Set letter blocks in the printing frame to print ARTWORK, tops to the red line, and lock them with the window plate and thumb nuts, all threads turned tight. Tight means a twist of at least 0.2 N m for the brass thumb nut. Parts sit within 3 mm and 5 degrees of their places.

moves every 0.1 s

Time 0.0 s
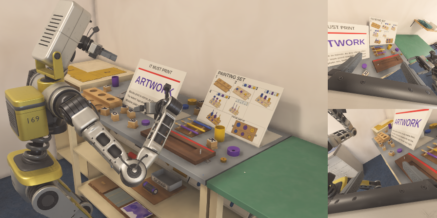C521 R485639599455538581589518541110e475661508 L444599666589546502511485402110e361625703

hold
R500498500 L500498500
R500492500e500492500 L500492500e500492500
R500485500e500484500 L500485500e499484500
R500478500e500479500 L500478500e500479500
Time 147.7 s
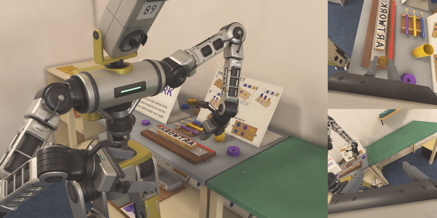C521 R488610431577538551548518414110e397632433 L543669593465580549580499559026e568559593

L486521502500490501500
L494527501
L498523500500499500500
L500513500
hold
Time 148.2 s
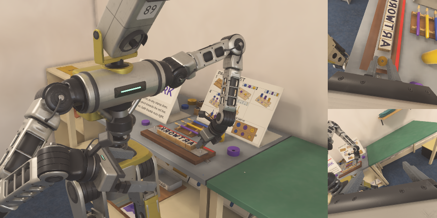C521 R488610431577538551548518414110e397632433 L541680593462580546577499564026e569570597

L501500500
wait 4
L500501500
L501503499
L501504499499500500500
L500504500
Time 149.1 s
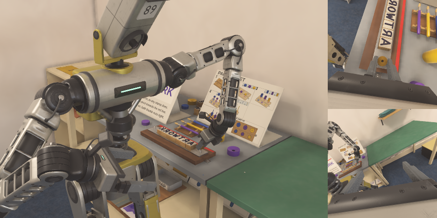C521 R488610431577538551548518414110e397632433 L541681593462580546577500564026e569571597

L500505500
L500505500
L500505500
L500505500
L500505500
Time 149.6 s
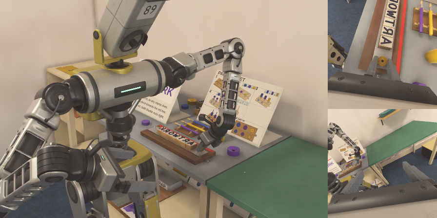C521 R488610431577538551548518414110e397632433 L541684593462580546577500564026e569574598

L500503500
L500502500
hold
hold
L500500499500500501512
hold
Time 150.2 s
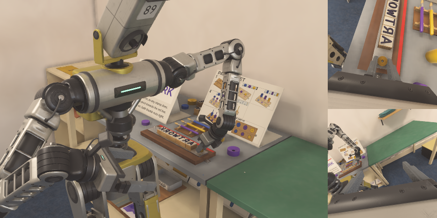C521 R488610431577538551548518414110e397632433 L541685593462580546577500564030e569576599

hold
hold
L501500501497500497500
L501500501492500493500
L500500500488500490500
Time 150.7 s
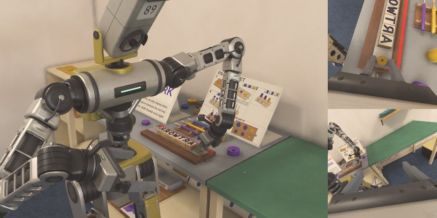C521 R488610431577538551548518414110e397632433 L542685593465584541577500564038e569572598

L500500499487500489500
L500500499487500489500
L501501499487500489500
L500501499487500489500
L500501499487500489500
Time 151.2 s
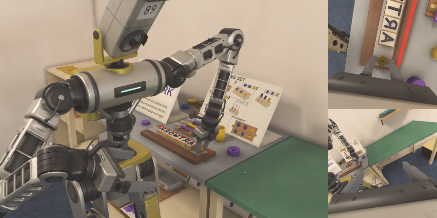C521 R488610431577538551548518414110e397632433 L542685593484597520577500564038e567563598

L501501499486500489500
L501502499486500489500
L500502499490500492500
L500501500495500496500
hold
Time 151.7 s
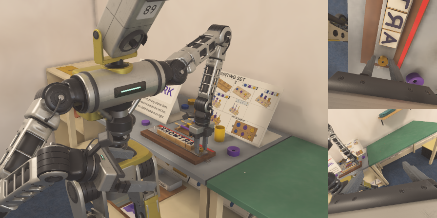C521 R488610431577538551548518414110e397632433 L542686592500600500577500564038e557562608

L500500500
hold
hold
L500500501
L500500502500490500500
L500500501501472500500
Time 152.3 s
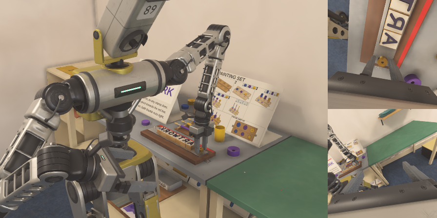C521 R488610431577538551548518414110e397632433 L542686593500600500569500572038e556562609

L500500500501459500500
L500500500500455500500
L500500500500455500500
L500500500500455500500
L500500500500455500500
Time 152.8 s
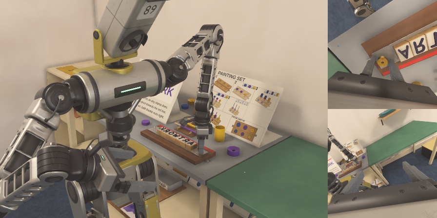C521 R488610431577538551548518414110e397632433 L542686593500600500493500600038e550562614

L500500500500455500500
L500500500500465500500
L500500500500483500500
hold
L500500500500500500500
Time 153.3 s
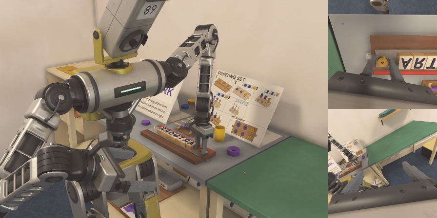C521 R488610431577538551548518414110e397632433 L542686593500600500454500589038e545563618

L500500500500500500462
hold
hold
hold
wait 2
L500500500500522500500
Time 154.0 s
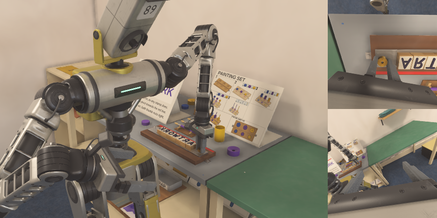C521 R488610431577538551548518414110e397632433 L542686593500600500457500590025e545563618

L500500500500544500500
L500500500500552500500
L500500500500552500500
L500500500500552500500
L500500500500552500500
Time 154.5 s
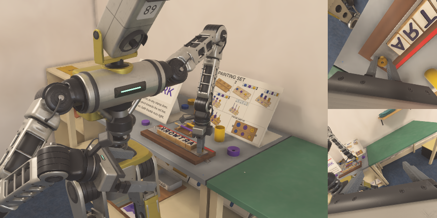C521 R488610431577538551548518414110e397632433 L542686593500600501549500587025e553562611

L500500500499552500500
L500500500499550501500
L500500500500538501500
L500500500500525500500
L500500500500518500500
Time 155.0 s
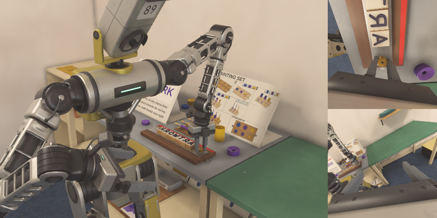C521 R488610431577538551548518414110e397632433 L542686593500600501594500534025e559562606

L500500500500517500500
L500500500499517500500
L500500500500517500500
L500500500500500500500
hold
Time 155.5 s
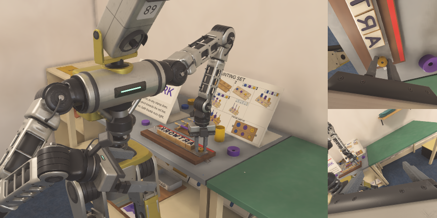C521 R488610431577538551548518414110e397632433 L542686593500600500598500518025e560562605

hold
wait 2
L500500500500503500500
L500500500500521500500
L500500500500541500500
L500500500500551500500
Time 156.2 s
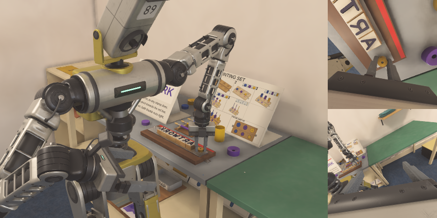C521 R488610431577538551548518414110e397632433 L542686593500600500599500488025e562562603

L500500500500553500500
L500500500500553500500
L500500500500550501500
L500500500500538501500
L500500500500496500500
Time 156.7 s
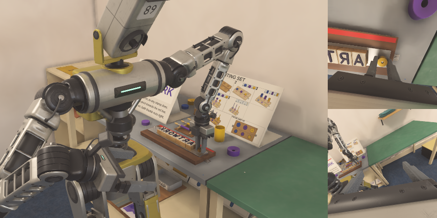C521 R488610431577538551548518414110e397632433 L542686593500600500557500418025e567563597

hold
hold
hold
hold
L500500500500522500500
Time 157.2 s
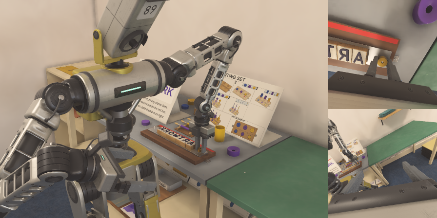C521 R488610431577538551548518414110e397632433 L542686593500600500563500423025e566563599

L500500500500544500500
L500500500500553500500
L500500500500554500500
L500500500500554500500
L500500500500554500500
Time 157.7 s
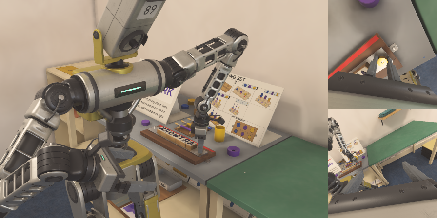C521 R488610431577538551548518414110e397632433 L542686592501600500480500402025e570565592

L500500500500554501500
L500500501500554501500
L500500501500554500500
L500500501500554500500
L500500501500554501500
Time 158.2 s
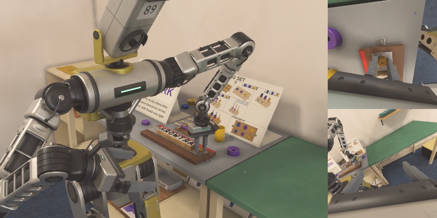C521 R488610431577538551548518414110e397632433 L542686592501600500407501464025e575567585

L500500501500554501500e505504489
L500500501500554500500e501501498
L500500501500550500500e500499501
L500500501501531501500
L500500501501511500500
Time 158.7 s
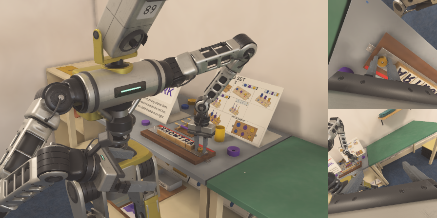C521 R488610431577538551548518414110e396632433 L542686592500600500413500549025e576569582

L500500501500502500500
hold
hold
L500500501500499500513
hold
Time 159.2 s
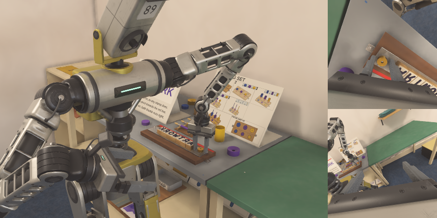C521 R488610431577538551548518414110e397632433 L542686593500600500413500549038e576569582

hold
hold
L500500499500497500500
L500500499500479500500
L500500500500459500500
L500500500500449500500
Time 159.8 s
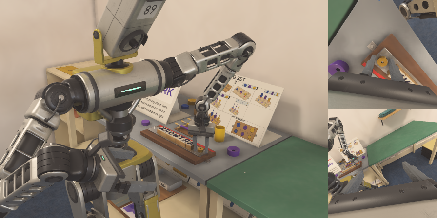C521 R488610431577538551548518414110e397632433 L542686593500600500402500520038e575567585

L500500500500447500500
L500500500500447500500
L500500500500447500500
L500500500500447500500
L500500500500448500500
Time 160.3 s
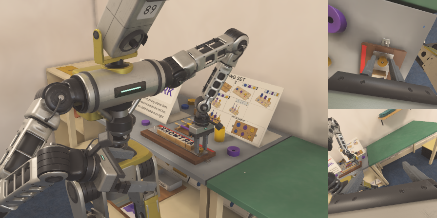C521 R488610431577538551548518414110e397632433 L542686593500600500429500430038e570565593

L500500500501448500500
L500500500501448500500
L499500500500447500500
L500500500500447499500
L500500500500448499500
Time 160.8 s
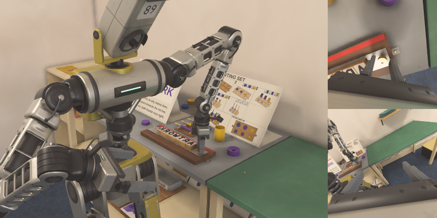C521 R488610431577538551548518414110e397632433 L542686593500600500518500402038e565563599

L500500500500448500500
L500500500500448500500
L501500500500448500500
L500500500500447500500
L500500500500447500500
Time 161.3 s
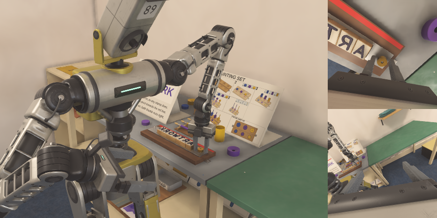C521 R488610431577538551548518414110e397632433 L542686593500600500592500460038e560562606

L500500500500448500500
L500500500500448500500
L500500500500448500500
L500500500500448500500
L500500500500448500500
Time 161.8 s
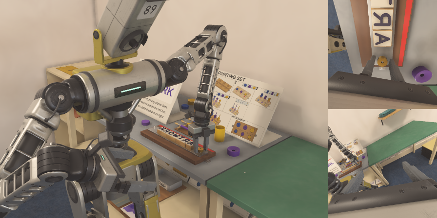C521 R488610431577538551548518414110e397632433 L542686593500600500585500553038e553562612

L500500500500451500500e483502513
L500500500500469500500
L500500500500489500500
hold
L500500500500501500462
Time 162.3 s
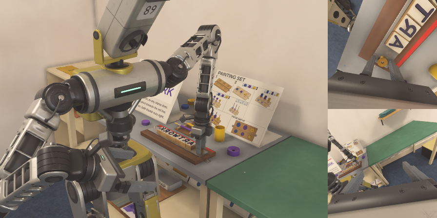C521 R488610431577538551548518414110e397632433 L542686593500600500551500586038e548563616

hold
hold
hold
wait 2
L500500500500521500500
L500500500500542500500
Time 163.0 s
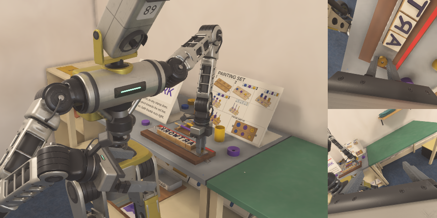C521 R488610431577538551548518414110e397632433 L542686593500600500568500574025e549563615

L500500500500551500500
L500500500500549500500
L500500500500537500500
L500500500500524500500
L500500500500518500500
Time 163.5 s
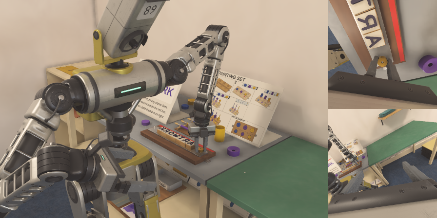C521 R488610431577538551548518414110e397632433 L542686593500600500599500514025e555562610

L500500500500494500500
hold
hold
hold
hold
L500500500500522500500
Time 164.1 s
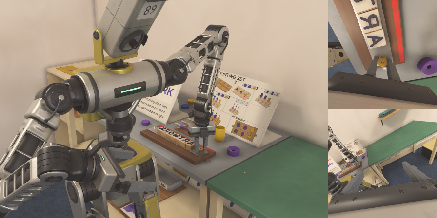C521 R488610431577538551548518414110e397632433 L542686593500600500598500519025e555562610

L500500500500545500500
L500500500500555500500
L500500500500555500500
L500500500500555500500
L500500500500553500500
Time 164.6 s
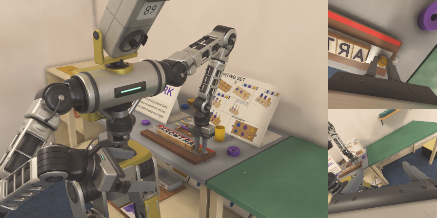C521 R488610431577538551548518414110e397632433 L542686592500600500576500435025e561563604

L500500500500481500500
hold
hold
hold
hold
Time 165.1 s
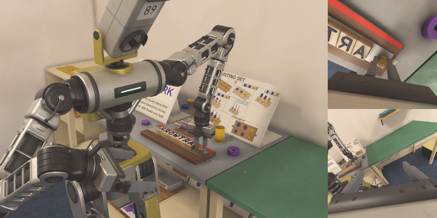C521 R488610430577538551548518414110e397632433 L542686592500600500585500448025e560563605

L500500500500523500500
L500500500500545500500
L500500500500554500500
L500500500500554500500
L500500500500554500500
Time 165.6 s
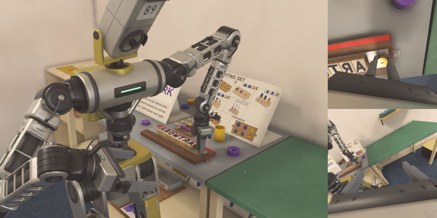C521 R488610431577538551548518414110e397632433 L542686593500600500530500404025e565563600

L500500500500551500500
L500500500500539500500
L500500500500526500500
L500500500500519500500
L500500500500518500500
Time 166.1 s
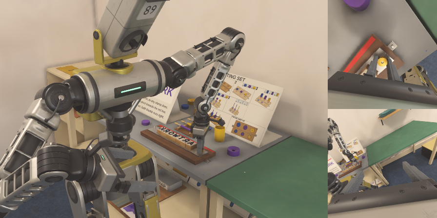C521 R488610431577538551548518414110e397632433 L542686593500600500462500408025e568564596

L500500500500518500500
L500500500500517500500
L500500500500517500500
L500500500500518500500
L500500500500499500500
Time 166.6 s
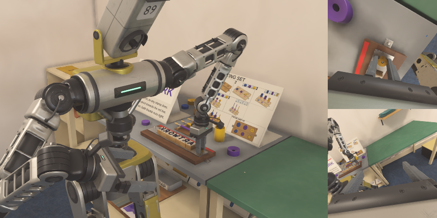C521 R488610431577538551548518414110e397632433 L542686593500600500436500423025e570565593

hold
hold
hold
hold
L500500500500523500500
L500500500500546500500
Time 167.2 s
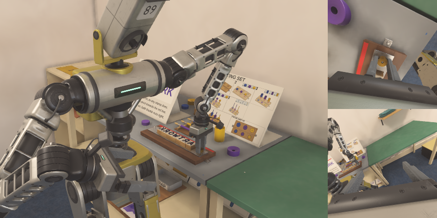C521 R488610431577538551548518414110e397632433 L542686593500600500433500426025e570565593

L500500500500555500500
L500500500500555500500
L500500500500555500500
L500500500500555500500
L500500500500555500500
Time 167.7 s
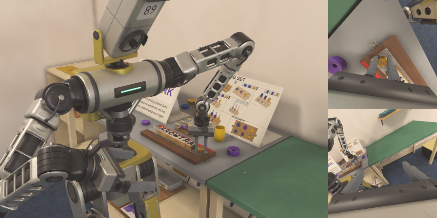C521 R488610431577538551548518414110e397632433 L542686593500600500404500529025e575568585

L500500500500555500500e505503491
L500500500500555500500e502502496
L499500500500551500500e500501500
L499500500500533500500
hold
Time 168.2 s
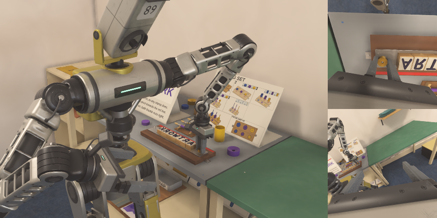C521 R488610431577538551548518414110e397632433 L542686592500600500454500589025e576569582

L499500500500502500500
hold
hold
L499500500500499500513
hold
hold
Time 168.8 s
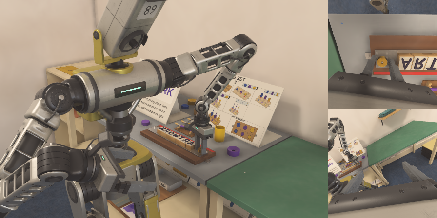C521 R488610431577538551548518414110e397632433 L542686592500600500454500589038e576569582

L500500500500500500500
L501500500500496500500
L501500500500478500500
L500500500500457500500
L500500500500447500500
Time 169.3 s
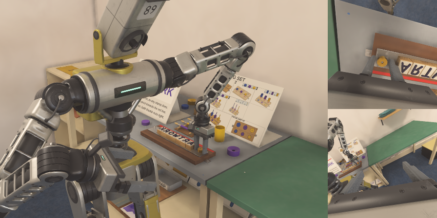C521 R488610431577538551548518414110e397632433 L542686593500600500428500570038e575568585

L500500500500445500500
L500500500500445500500
L499500500500445500500
L500500500500446500500
L500500500500446500500
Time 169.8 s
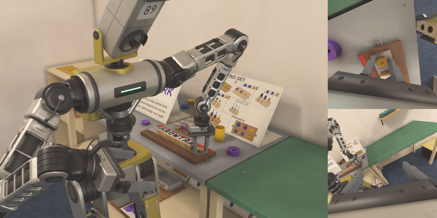C521 R488610431577538551548518414110e397632433 L542686593500600500403500476038e570565593

L500500500500446500500
L500500500500445500500
L500500500500445500500
L500500500500446500500
L500500500500446500500
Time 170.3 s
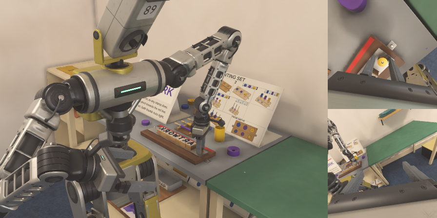C521 R488610431577538551548518414110e397632433 L542686593500600500469500405038e565563600

L500500500500445500500
L500500500500445500500
L500500500500446500500
L500500500500446500500
L500500500500446500500e487499513
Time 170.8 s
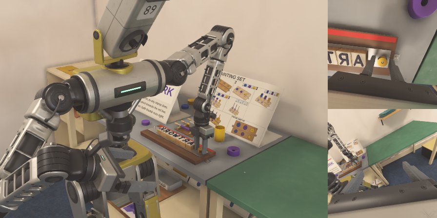C521 R488610431577538551548518414110e397632433 L542686593501600500564499424038e559563606

L500500500500446501500
L500500500500446501500
L500500500500445500500
L501500500500445500500
L500500500500446500500e482502514
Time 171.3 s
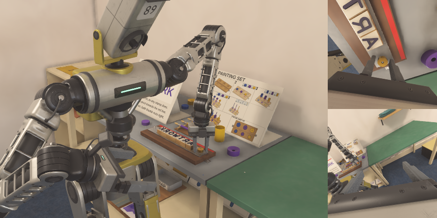C521 R488610431577538551548518414110e397632433 L542686593501600500600499505038e552563613

L500500500500446500500
L500500500500446500500
L500500500500450501500
L500500500500468500500
hold
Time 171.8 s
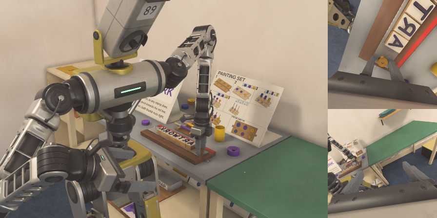C521 R488610431577538551548518414110e397632433 L542686593500600500552500586038e543564619

L500500500500499500500
L500500500500501501462
hold
hold
hold
hold
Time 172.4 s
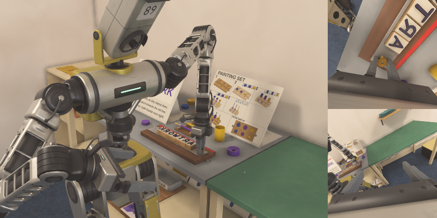C521 R488610431577538551548518414110e397632433 L542686593500600500551500586025e543564619

hold
L500500499500522499500
L500500499500544499500
L500500499500553500500
L500500499500554500500
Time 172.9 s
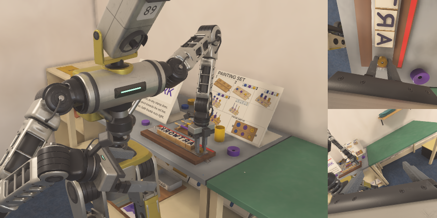C521 R488610431577538551548518414110e397632433 L542686593501600500591499542025e548563616

L500500499500554500500
L500500499500554500500
L500500499500554500500
L500500500500554500500e512500490
L500500500500554500500
